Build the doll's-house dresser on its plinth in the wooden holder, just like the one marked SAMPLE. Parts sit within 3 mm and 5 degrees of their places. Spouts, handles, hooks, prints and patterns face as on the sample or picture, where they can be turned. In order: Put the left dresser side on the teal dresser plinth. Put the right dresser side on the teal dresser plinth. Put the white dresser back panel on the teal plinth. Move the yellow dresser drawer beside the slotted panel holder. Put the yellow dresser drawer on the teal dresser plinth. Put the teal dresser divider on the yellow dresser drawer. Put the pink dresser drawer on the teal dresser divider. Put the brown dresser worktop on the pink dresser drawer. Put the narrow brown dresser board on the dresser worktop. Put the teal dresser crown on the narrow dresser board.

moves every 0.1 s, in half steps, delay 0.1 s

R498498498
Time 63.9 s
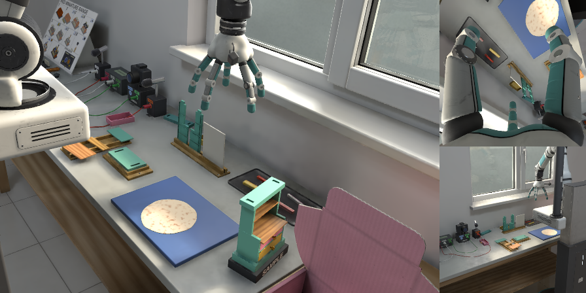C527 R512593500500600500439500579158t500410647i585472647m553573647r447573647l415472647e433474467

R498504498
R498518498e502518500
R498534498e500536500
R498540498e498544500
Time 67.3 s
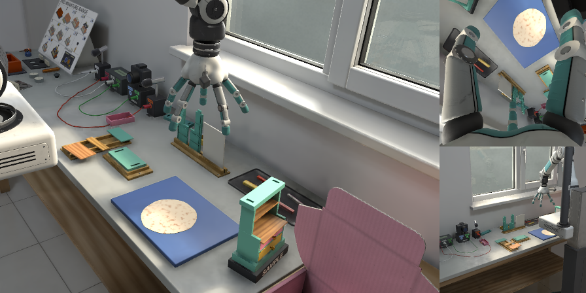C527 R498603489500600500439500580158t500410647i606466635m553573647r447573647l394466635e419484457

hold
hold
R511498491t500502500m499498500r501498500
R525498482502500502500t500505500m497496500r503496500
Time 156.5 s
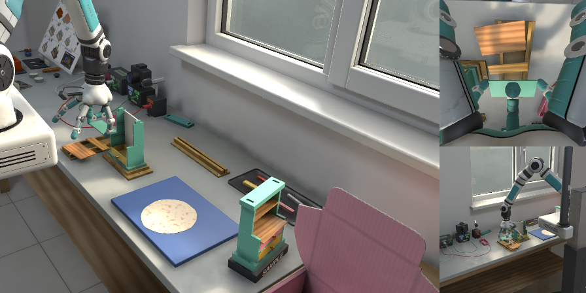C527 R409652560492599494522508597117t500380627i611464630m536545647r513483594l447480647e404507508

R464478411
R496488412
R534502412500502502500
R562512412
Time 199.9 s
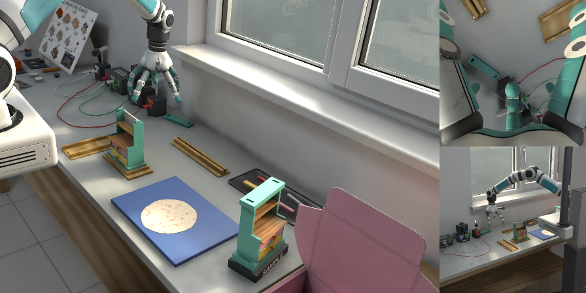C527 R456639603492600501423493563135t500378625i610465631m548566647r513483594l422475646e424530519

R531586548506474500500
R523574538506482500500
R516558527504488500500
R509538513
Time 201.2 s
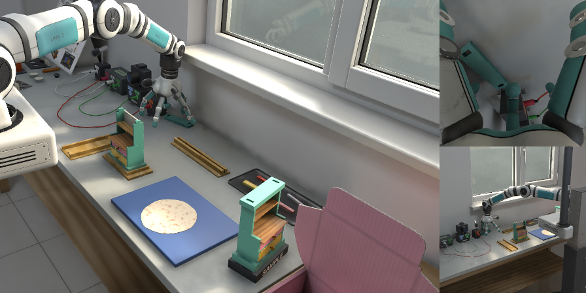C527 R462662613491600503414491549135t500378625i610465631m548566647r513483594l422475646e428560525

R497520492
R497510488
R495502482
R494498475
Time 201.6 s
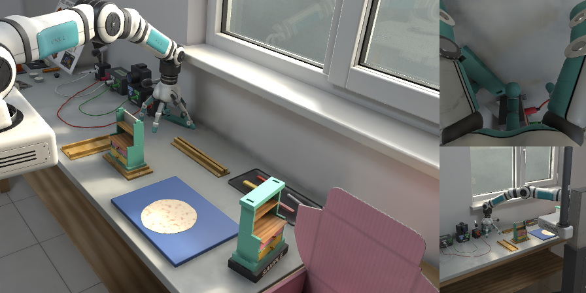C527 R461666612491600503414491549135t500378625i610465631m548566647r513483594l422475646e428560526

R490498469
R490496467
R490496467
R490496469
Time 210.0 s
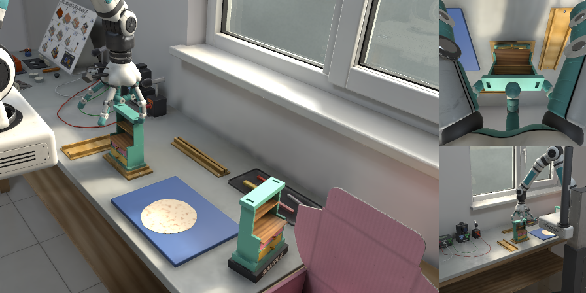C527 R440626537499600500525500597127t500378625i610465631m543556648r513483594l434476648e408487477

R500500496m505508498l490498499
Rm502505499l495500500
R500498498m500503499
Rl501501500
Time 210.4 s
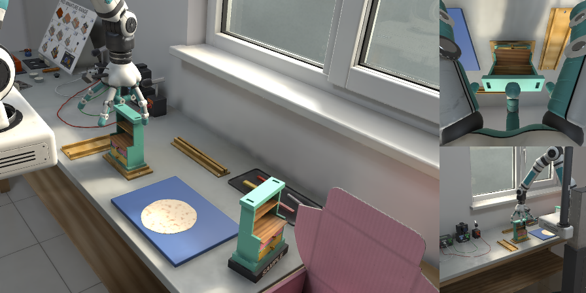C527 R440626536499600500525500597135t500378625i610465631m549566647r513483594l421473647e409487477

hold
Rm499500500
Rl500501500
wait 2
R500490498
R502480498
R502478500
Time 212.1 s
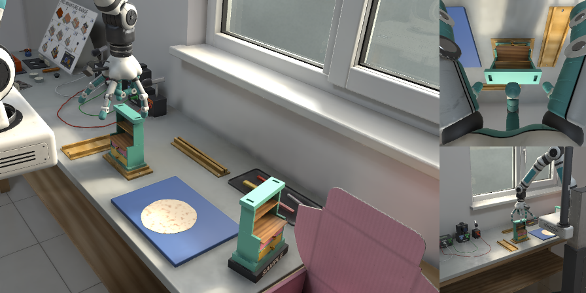C527 R441622537500600500525500597127t500378625i610465631m542557648r513483594l433478649e407485475

Rm489485500l518506500
Rm489485499l517505499
Rm491488498l513504498
Rl509503497
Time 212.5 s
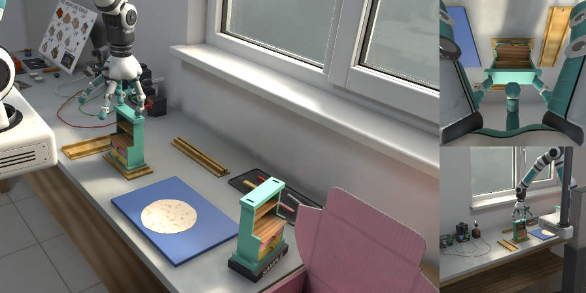C527 R441622537500600500525500597111t500378625i610465631m527537648r513483594l456486649e407485475

hold
Rl503501499
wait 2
R500502498
R500506498
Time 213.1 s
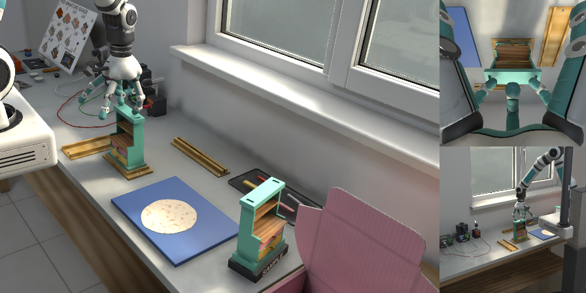C527 R441622537500600500525500597108t500378625i610465631m525534647r513483594l461487647e407486475

R500510496
R500514494
R498514494
R498514496
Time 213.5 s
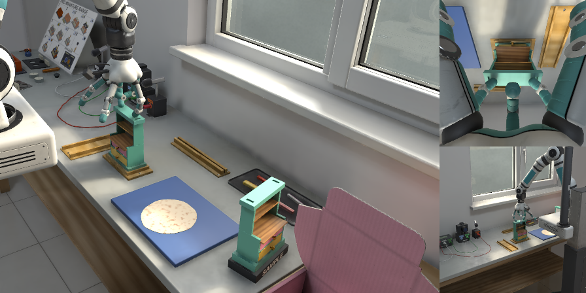C527 R441624537500600500525500597108t500378625i610465631m524533647r513483594l461487647e408486476

R498514494m499500500
R498516494
Rm498500501
Rm497500502l500501502
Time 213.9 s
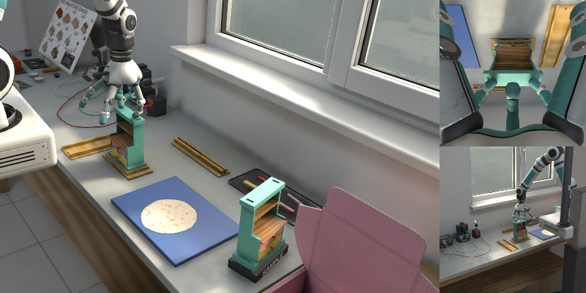C527 R441625537501600501525499597108t500378625i610465631m525533646r513483594l461487646e408486477

Rl500502502
Rm496501503l501503503
hold
R498512494
R498508494
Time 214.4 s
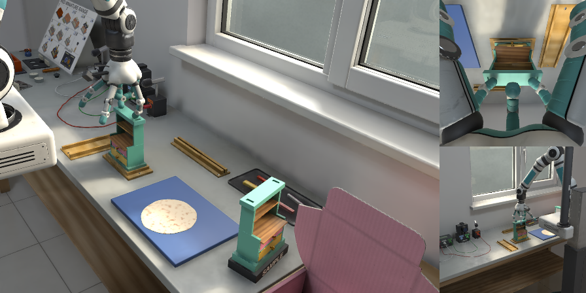C527 R441624537501600501525499597107t500378625i610465631m524532648r513483594l461487648e408486476

R495496492
R487482485500500502500
R470470474m503500498l500498497
R453464459m503499498l500498498
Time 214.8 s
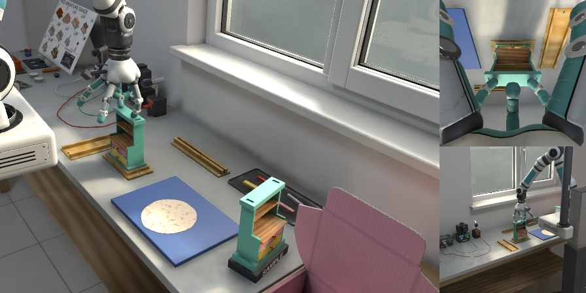C527 R439622535500600501525499597107t500378625i610465631m521534649r513483594l462489649e405484471

R434468441
R423476432
R424484437
R436488445
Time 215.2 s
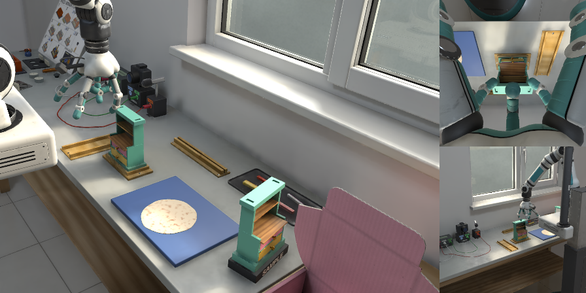C527 R426616525501600501525499597107t500378625i610465631m524533647r513483594l462488647e397480459

R455490461
R474494474
R489498487
hold
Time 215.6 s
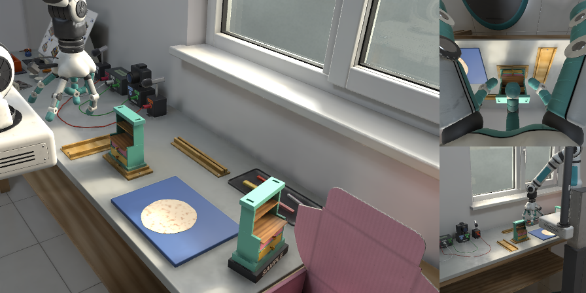C527 R415614516501600501525499597107t500378625i610465631m524533647r513483594l462488647e392479447

hold
hold
hold
hold
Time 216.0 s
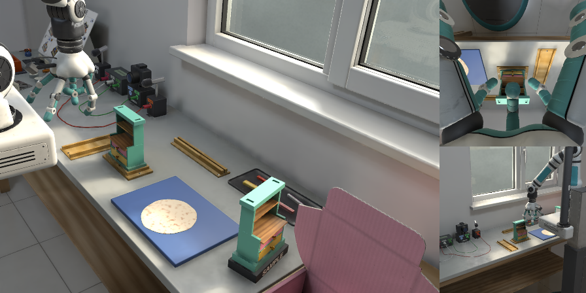C527 R414614515500600500525500597107t500377625i610465631m524533647r513483594l462488647e392479447

hold
R502500500
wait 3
Rt500501501i500500501m502502501r499502506l497499501
Rt500507506i494502505m508512503r491512529l486496503
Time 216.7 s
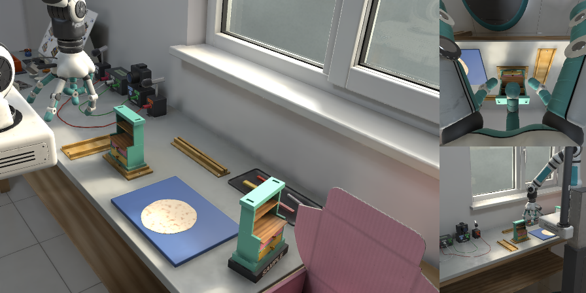C527 R415614516500600500525500597107t500377625i610464631m524533647r513483594l462487647e392479448

Rt500518514i485505511m517524503r465549556l472491503
Rt500522516i479507514m524534500r444576548l460487500
Rt500523514i481506511m519526497r445575523l469490497
Rt500516509m513518496l479493496
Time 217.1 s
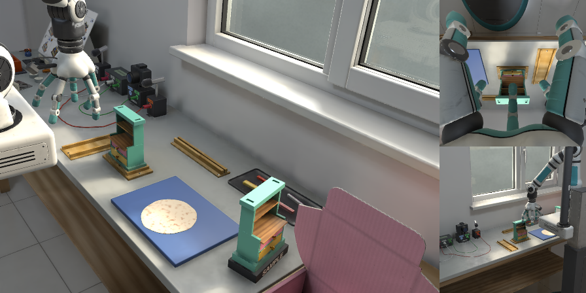C527 R415614516500600500525500597133t500397640i594470642m544561650r474536652l428477650e392479448

Rm506508497r482524494
Rr493510496
hold
Rt500501500
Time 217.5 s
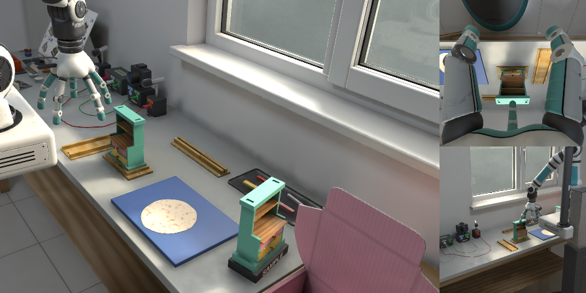C527 R415614516500600500525500597158t500409647i586472646m553573647r448572647l414472647e392479448

hold
hold
hold
hold
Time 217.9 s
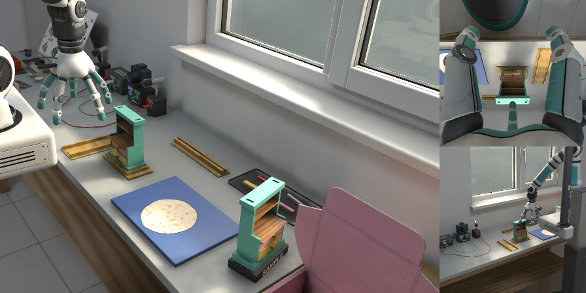C527 R415614516500600500525500597158t500410647i586472646m553573647r447572646l414472647e392479448

hold
hold
hold
hold
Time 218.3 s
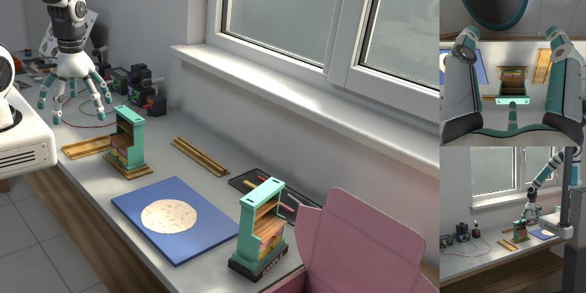C527 R415614516500600500525500597158t500410647i586472646m553573647r447572646l414472647e392479448

done
